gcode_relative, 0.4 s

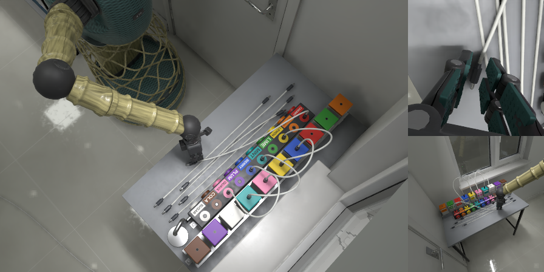R 766 -269 62, 16 -8 -98, 84 -51 18, 22. Base. Camera 1115 -549 1630, -23 22 -95, 74 67 -2

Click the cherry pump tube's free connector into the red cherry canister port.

G91 G1 X0.1 Y-0.6 Z-1.2 A0.2 B0.5 C0.1 S22.1
